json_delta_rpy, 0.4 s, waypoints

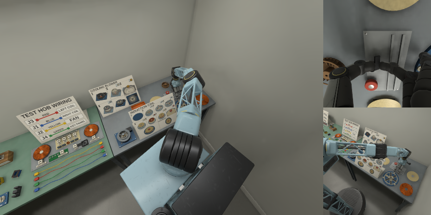R 652 -630 24, -2 1 -100, -97 26 3, 7, tips 0 -17 157, 30 113 166, 0 14 160, -30 113 166. Base. Camera -5 154 1132, 43 -38 -82, -67 -75 0

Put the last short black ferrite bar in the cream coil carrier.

{"arm": {"position": {"x": -47.9, "y": 30.2, "z": 25.5}, "rotation": {"roll": -0.1, "pitch": 0.0, "yaw": 0.6}, "grip": 0.02, "thumb": {"thumb_x": 0.0, "thumb_y": 1.1, "thumb_z": -0.2}, "index": {"index_x": 0.0, "index_y": 0.5, "index_z": -0.8}, "middle": {"middle_x": 0.0, "middle_y": -2.7, "middle_z": -1.6}, "ring": {"ring_x": 0.0, "ring_y": 0.8, "ring_z": -0.3}}, "base": {"forward": -0.1, "left": 0.0, "turn_left": 0.0}}
